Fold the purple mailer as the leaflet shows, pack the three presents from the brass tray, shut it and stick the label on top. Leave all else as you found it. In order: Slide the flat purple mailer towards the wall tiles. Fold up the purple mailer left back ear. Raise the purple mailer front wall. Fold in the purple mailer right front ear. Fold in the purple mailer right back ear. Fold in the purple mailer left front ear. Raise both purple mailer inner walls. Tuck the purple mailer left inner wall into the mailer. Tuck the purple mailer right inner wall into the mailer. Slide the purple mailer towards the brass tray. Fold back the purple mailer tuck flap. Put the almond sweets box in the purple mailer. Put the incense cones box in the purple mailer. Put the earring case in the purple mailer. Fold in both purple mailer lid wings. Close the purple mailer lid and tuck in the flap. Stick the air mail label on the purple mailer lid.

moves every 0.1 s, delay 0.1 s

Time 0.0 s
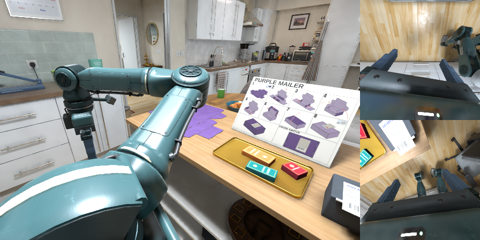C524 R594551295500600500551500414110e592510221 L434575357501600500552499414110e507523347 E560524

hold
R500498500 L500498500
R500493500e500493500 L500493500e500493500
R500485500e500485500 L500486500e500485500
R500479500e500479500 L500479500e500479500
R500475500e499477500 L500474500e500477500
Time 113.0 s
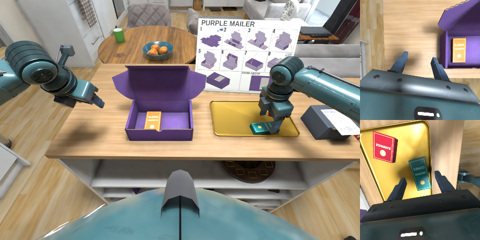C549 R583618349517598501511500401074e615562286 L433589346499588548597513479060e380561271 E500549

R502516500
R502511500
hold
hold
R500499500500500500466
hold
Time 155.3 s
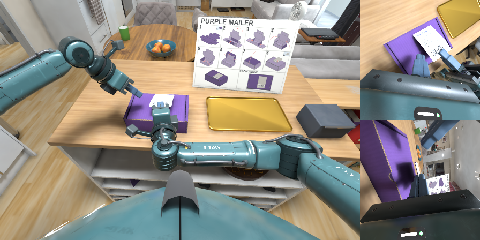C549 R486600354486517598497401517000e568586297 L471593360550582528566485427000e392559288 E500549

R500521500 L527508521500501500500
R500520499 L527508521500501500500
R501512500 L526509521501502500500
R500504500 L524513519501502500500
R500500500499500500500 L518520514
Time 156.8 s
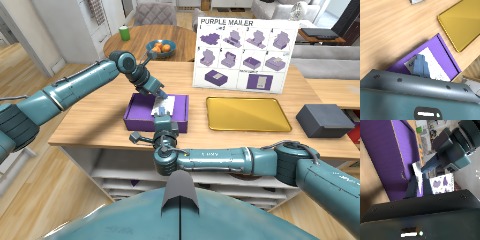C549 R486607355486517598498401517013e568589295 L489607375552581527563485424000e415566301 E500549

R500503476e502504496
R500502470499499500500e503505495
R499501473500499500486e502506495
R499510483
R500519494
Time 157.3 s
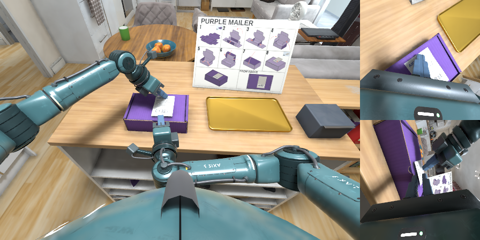C549 R486607343485517597497401517008e569591293 L489607375552581527563485424000e415566301 E500549

R500522502
R500521504
R500513507
R501505509
R501501507
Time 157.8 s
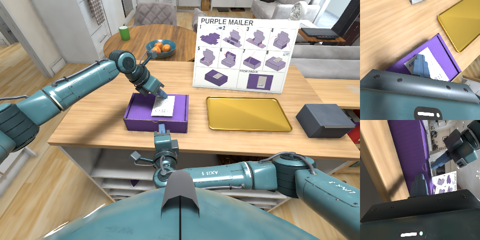C549 R486616344485517597497401517000e568594290 L489607375552581527563485424000e415566301 E500549

R501501504
R501501503
hold
L500507498
L499506492
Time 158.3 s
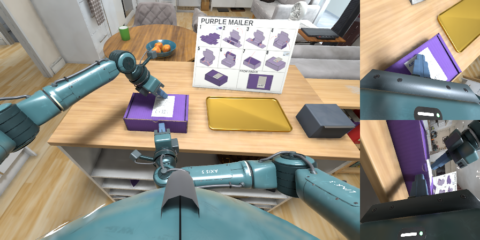C549 R486616345485517597497401517000e568594291 L489607375552581527563485424000e415566301 E500549

L499506484
L499506478
L499505477
L499505478
L499505478
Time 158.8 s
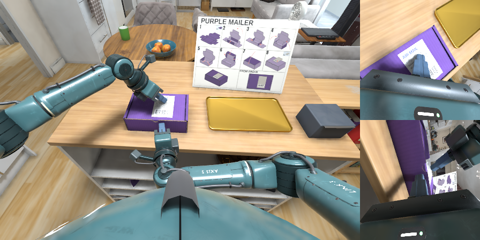C549 R486616345485517597498401517000e568594291 L489607368551581528563486424000e410567298 E500549

L499505478
L499505478
L499505478
L499504478
L499504477
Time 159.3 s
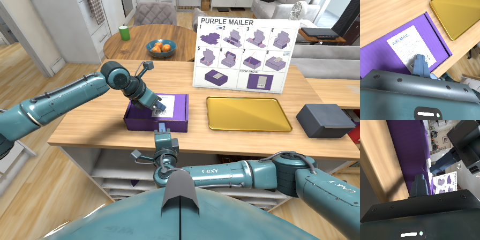C549 R486616345485517597497401517000e568594290 L488607358551581528563486424000e404569293 E500549

L500504479
L500504486
hold
hold
hold
R514496493 L495486498
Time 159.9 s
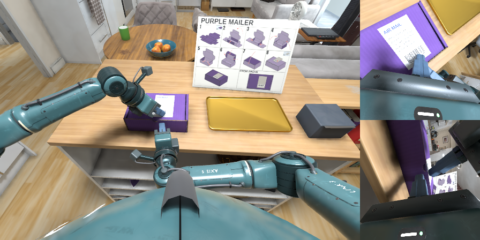C549 R486616345485517597497401517000e568594290 L488608352551581527563486424000e400569290 E500549

R528492487499500500540e529495498 L489470499499501501540
R535490488499500500540e536491498 L479465505500500500540
R535489495498500500540e536489498 L470475509499500500540
R536490501495500499540e538486498 L461486513499500500540
R536490505492500499540e537482498 L459493513500500500540
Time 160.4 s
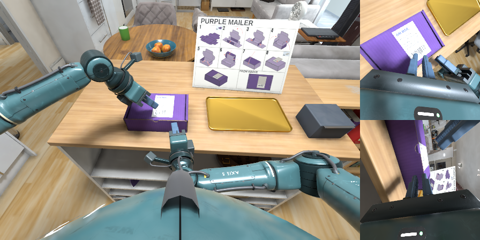C549 R499612341485519597497402519017e581591290 L480596353551582526563485424017e396564289 E500549

R536490506490500498540e536479498 L458495513500500500540
R536490506490500498540e535477497 L458496513500500500540
R536490507490500499536 L458496514500500500536
R536489507490500499500 L458496513
R536490507490500498500 L458496513
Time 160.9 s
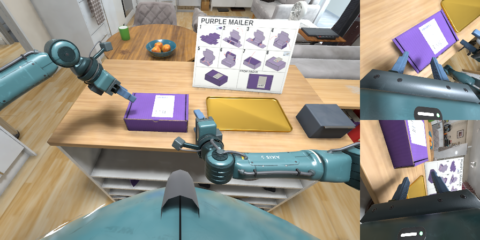C549 R518607344485535592495406535062e601580288 L458593360551582526563485423062e389560283 E500549

R533490506491500498500 L461497512
R521494504494500499500 L476498508
R508498501 L491499503
hold
R500500500
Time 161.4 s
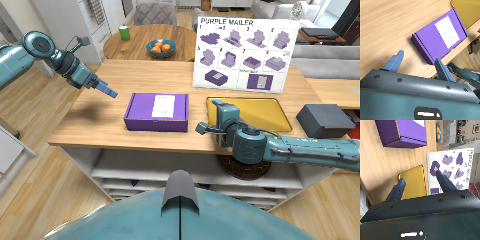C549 R532603347486547587493412547080e612570284 L443592365551582526563485423080e386558281 E500549

hold
hold
hold
hold
hold
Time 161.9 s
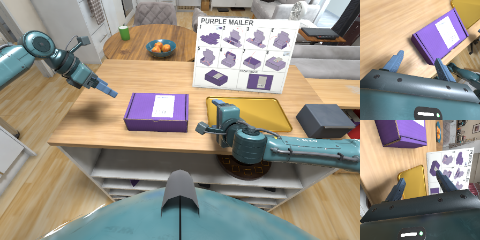C549 R532603347486547587493412547080e612570284 L443592365551582526563486423080e386558281 E500549

hold
hold
hold
hold
hold
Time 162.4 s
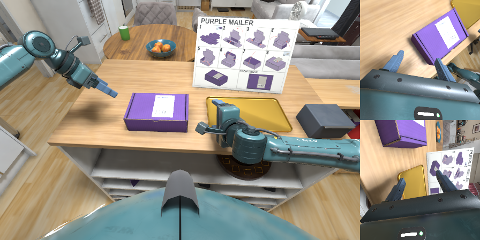C549 R532603347486547587493412546080e612570284 L443592365551582526563486423080e386558281 E500549

done
